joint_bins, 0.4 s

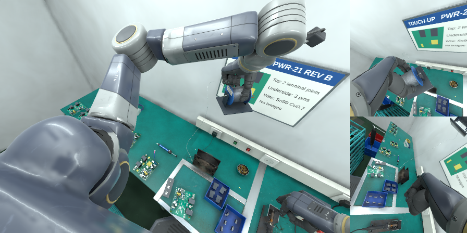R joints 87 28 -74 119 67 -101 -51, 346 -203 402, 1 3 -100, 38 92 4, 0, tips 21 44 80, 17 46 124, 6 43 74, -10 40 66, -22 39 60. L joints 22 109 -73 90 75 -109 106, 514 81 656, 5 -17 -98, -76 -65 7, 42, tips 14 -17 124, 23 -74 126, 6 -74 126, -10 -43 56, -22 -42 51. Torso joints 828. Base. Head 35 48. Camera 100 45 938, 55 38 -75, 57 -82 0

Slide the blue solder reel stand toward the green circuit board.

128 128 128 128 128 128 128 0 128 128 128 128 128 128 128 128 128 128 128 128 128 128 128 92 130 117 117 123 117 167 72 128 128 128 128 128 128 128 128 128 128 128 128 128 128 128 128 128 128 128 128 128
